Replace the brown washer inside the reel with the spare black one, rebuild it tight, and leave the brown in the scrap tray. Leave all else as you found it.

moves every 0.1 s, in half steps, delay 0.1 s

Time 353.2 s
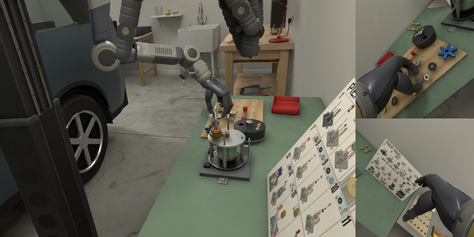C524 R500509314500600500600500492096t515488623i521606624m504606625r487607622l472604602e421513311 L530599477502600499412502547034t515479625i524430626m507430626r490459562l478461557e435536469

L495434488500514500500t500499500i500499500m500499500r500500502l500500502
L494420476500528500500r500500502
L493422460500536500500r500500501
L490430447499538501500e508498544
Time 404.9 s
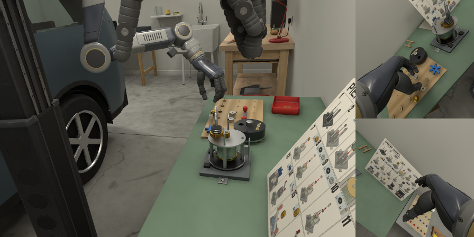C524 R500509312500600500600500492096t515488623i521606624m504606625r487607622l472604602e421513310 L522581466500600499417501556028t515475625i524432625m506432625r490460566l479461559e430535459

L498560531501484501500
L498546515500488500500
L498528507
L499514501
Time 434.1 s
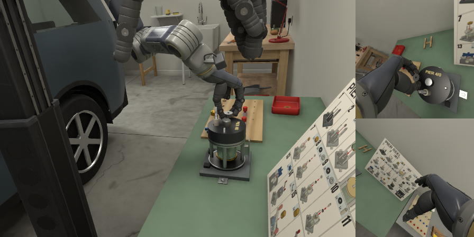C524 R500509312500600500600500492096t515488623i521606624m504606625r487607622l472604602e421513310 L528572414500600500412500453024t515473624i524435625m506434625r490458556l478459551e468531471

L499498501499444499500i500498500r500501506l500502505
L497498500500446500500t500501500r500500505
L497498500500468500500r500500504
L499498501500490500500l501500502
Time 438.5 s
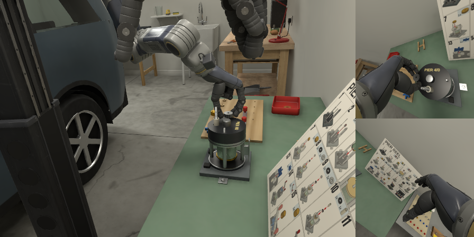C524 R500509312500600500600500492096t515488623i521606624m504606625r487607622l472604602e421513310 L528572415500600500407500463025t515474624i524434625m506435625r490457556l478459551e463532475

L496496498500406500500l501502505
L496496498501448501500
L497498503i500499500r500500502
Lr500500502l500500503
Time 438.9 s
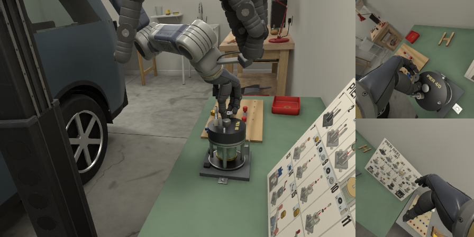C524 R500509312500600500600500492096t515488623i521606624m504606625r487607622l472604602e421513310 L528572414500600500439500420028t515475624i524433625m506432625r490459560l479461556e475527462

hold
Lr500500502
Lr500500502l500500502
L500500500r500500502
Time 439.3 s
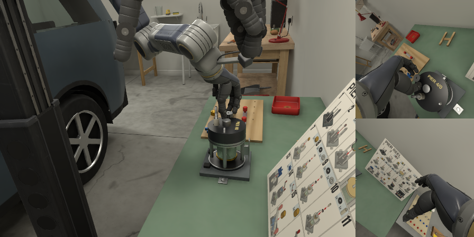C524 R500509313500600500600500492096t515488623i521606624m504606625r487607622l472604602e421513310 L528572414500600500439500421028t515475624i524432625m506432625r490459563l478461558e475527462

L500500500r500500502l501500501
hold
Lr500501501
Lr500501501
Lt500499500i500501500m500501500
Lt500496500i500504500m500504500
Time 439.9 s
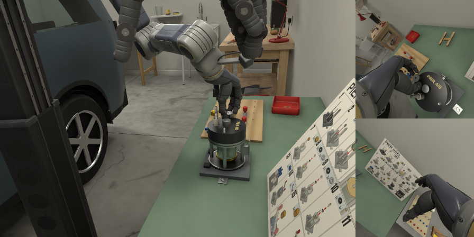C524 R500509312500600500600500492096t515488623i521606624m504606625r487607622l472604602e421513310 L528572414500600500439500421028t515475624i524432625m506432625r490459565l479461559e476527462

hold
Lt500496500i500504500m500504500
Lt500497500i500504500m500504500
Lt500502500i500504500m500504500
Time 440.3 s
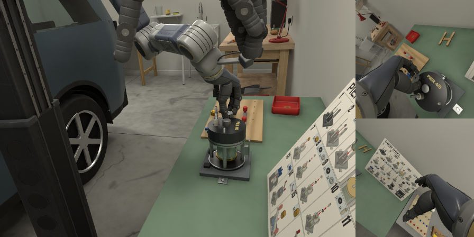C524 R500509312500600500600500492096t515488623i521606624m504606625r487607622l472604602e421513310 L528572414500600500439500421020t515471624i524436625m506436625r490460566l479461559e476527462

Li500504500m500499500
Lt500498500i499500500m500501500
Lt500491498i499502499m500503499r500500499l500500499
Lt500488497i499503498m500505498r500500497l500500497
L497500503499502499500t500491498i500504499
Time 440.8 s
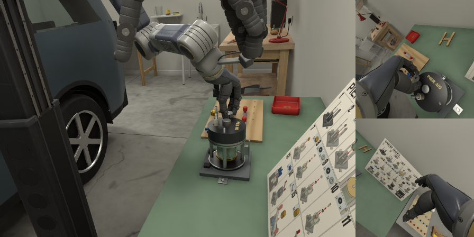C524 R500509312500600500600500492096t515488623i521606624m504606625r487607622l472604602e421513310 L528572414500600500439500421019t515471624i523438625m506437625r490460565l479461559e476527462

L497500503499538499500t501491498r500500497
L498500504500582500500i499504499r500500497l501499498e459522564
L498500504500604500500t500491498i499504499m499505499l501499498
L497500503500610500500t499489497i499505498m499505498r500500497l501499498
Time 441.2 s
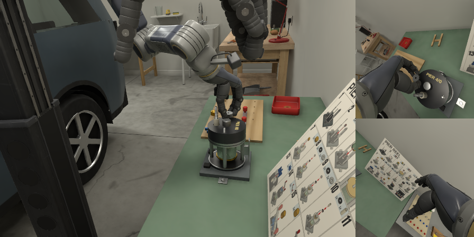C524 R500509312500600500600500492096t515488623i521606624m504606625r487607622l472604602e421513310 L528572414500600500418500442017t516470624i524439625m507437625r490460562l479460556e471530469

L497500503500606500500t499487496m500505498l500500498e414522548
L497500503500600500500i499506498m500506498r500499497l500500498
L500498503499596499500t498488497l500500498e459504532
L500498503499596499500i499507498r500499498l500499498e505488550
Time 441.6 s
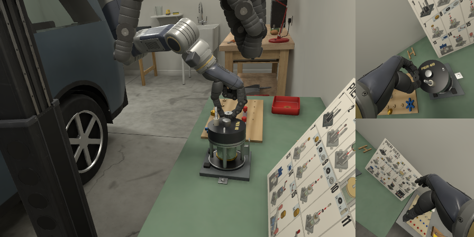C524 R500509312500600500600500492096t515488623i521606624m504606625r487607622l472604602e421513310 L528572414499600501402499517016t517469624i524438625m506437625r490459559l479460553e454534480

L500498503499598499500i499506498r500499498
L498500504500600500500
L498500504500592500500
L501500504499558501500
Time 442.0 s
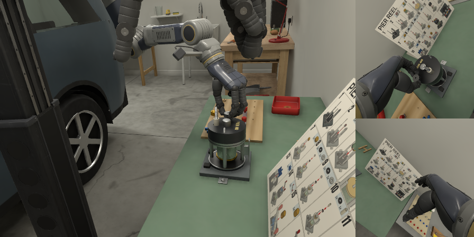C524 R500509312500600500600500492096t515488623i521606624m504606625r487607622l472604602e421513310 L528572414501600501438500579016t516470624i523439625m506438625r490458556l478459551e462529493

hold
L500498503
L500498503500500500500
Lt497492497i500503499m500504498r500499500
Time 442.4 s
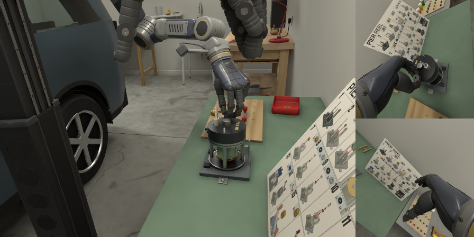C524 R500509312500600500600500492096t515488623i521606624m504606625r487607622l472604602e421513310 L528572414500600500460500592016t516470624i524439625m506438625r490458556l478459551e469524497

Lt498494498m500503498
L500500503500498500500t499498500i500501500m500501500
L500500503500488500500t500501500i500499500m500499500r500501500e497502500
L500500503500456500500t500502500i499498500m500498500
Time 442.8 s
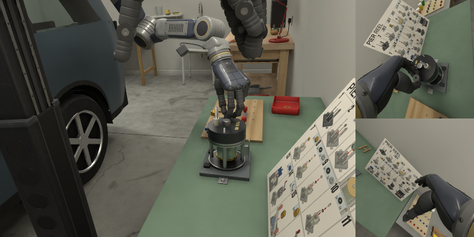C524 R500509312500600500600500492096t515488623i521606624m504606625r487607622l472604602e421513310 L528572414500600500460500592018t516471624i524439625m506437625r490457556l478459551e469524497

L499500501500420500500t500503500i499497500m500497500
L497498500500402500500t500503500i500497500m500496500
L497498503500396500500i500497500
L496500501500396500500i500498500
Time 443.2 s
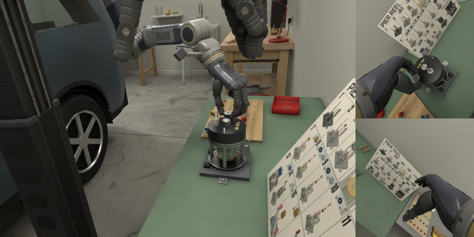C524 R500509312500600500600500492096t515488623i521606624m504606625r487607622l472604602e421513310 L529572414500600500421500561024t516474624i523436625m506434625r490458556l478459551e456532488

L496500501501400499500m500499500r500500503l500501501e534498463
L499500501503398500500t499500500i500499500r500501504l501502505
L503500503501394499500r499499505
L500498500500390497500i500499500r500501505l500501503
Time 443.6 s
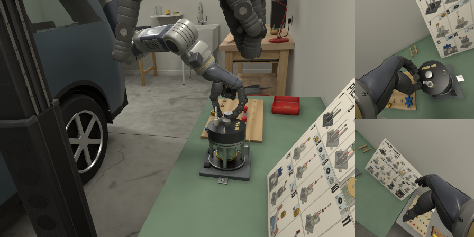C524 R500509312500600500600500492096t515488623i521606624m504606625r487607622l472604602e421513310 L528572414499600500401499488027t516475624i523433625m506432625r490459559l478460553e460533478

L497496500500390500500i500499500r500501504l500500502
L496496498500416500500r500501503l500500502
L494496500500458500500r500500502
Lr500500502l500500502
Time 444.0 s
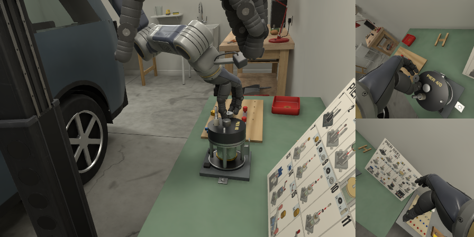C524 R500509312500600500600500492096t515488623i521606624m504606625r487607622l472604602e421513310 L529572414501600500435501424028t515475624i524432625m506432625r490460564l478461557e475528463

hold
hold
L499500501l501500501
Lt500496500i500503500m500504500
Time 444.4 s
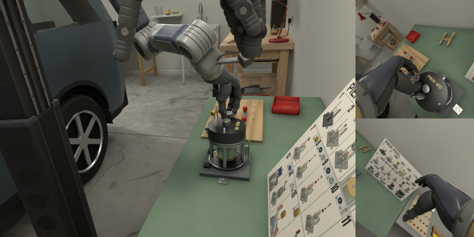C524 R500509313500600500600500492096t515488623i521606624m504606625r487607622l472604602e421513310 L528572414500600500439500420028t515475624i524432625m506432625r490460566l478461559e475527462

Lt500495500i500504500m500505500
L499500501t500495500
Lt499500500i500504500m500505500
Lt500501500i500504500m500505500
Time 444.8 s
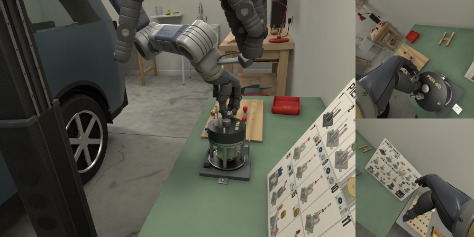C524 R500509312500600500600500492096t515488623i521606624m504606625r487607622l472604602e421513310 L528572414500600500439500421021t515472625i524435625m506436625r490460566l479461560e475527462

Li500504500m500499500
Lt500496499i500500499m500501499
Lt501490497i500501499m500503498r500500499l500500499
Lt501487497i499503499m500506498r500500497l500500497
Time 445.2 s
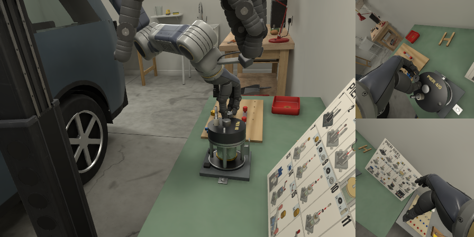C524 R500509312500600500600500492096t515488623i521606624m504606625r487607622l472604602e421513310 L528572414500600500439500421020t515473625i524438625m506437625r490460566l479461560e475527462

Lt501489497
L499498501500508500500i499504499r500500497l501500497e505498509
L500500503500546500500t501491498r500500497l501499498
L500500503500588500500r500500497l501499498
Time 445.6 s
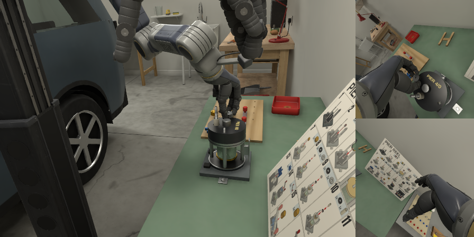C524 R500509312500600500600500492096t515488623i521606624m504606625r487607622l472604602e421513310 L528572414500600500437500422018t515470624i523437625m506438625r490460563l479461557e476527463

L498500504499606501500t501489497i500504499r500500497l500500498
L497500503499610501500t500487497i500505499r500500497l500500498e416526565
L497500503500606500500t499486496m500505498l500500498
L497500500499600499500t499486496i499507498r500499498l500499498e432512532
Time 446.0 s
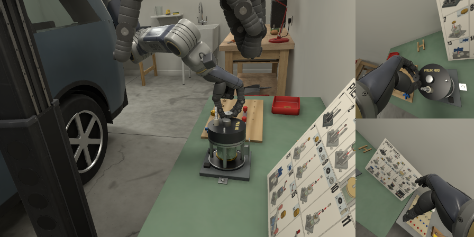C524 R500509312500600500600500492096t515488623i521606624m504606625r487607622l472604602e421513310 L528572414499600500401499483017t517470624i524437625m506439625r490460559l479460554e462533477

L500498500499598499500m500506498
L499498501499600499500r499499498l500499499e510486550
L499500501499600499500
L499500501500600500500
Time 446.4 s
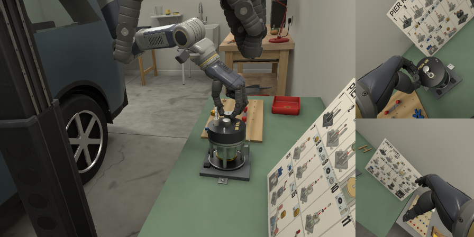C524 R500509312500600500600500492096t515488623i521606624m504606625r487607622l472604602e421513310 L528572414500600501416499555017t515470624i524438625m506439625r490459557l479459552e455533486

L499500501500586500500i499506498r500498499l500499499
L499498501499548501500
hold
hold
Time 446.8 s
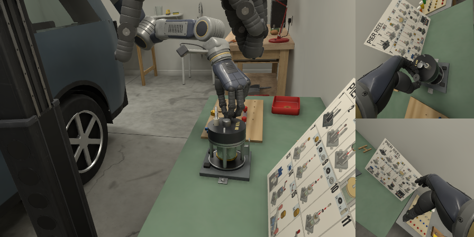C524 R501509312500600500600500492096t515488623i521606624m504606625r487607622l472604602e421513310 L528572414500600500460500592017t516470624i524438625m506439625r490458556l478458551e469524497

L499498501500498500500t499488497i499505499m500505498
L499500501500488500500t500495499i499502499m500502499
L497500500500456500500t500501500i500499500m500499500
L497500500500420500500t500502500i500498500m500498500
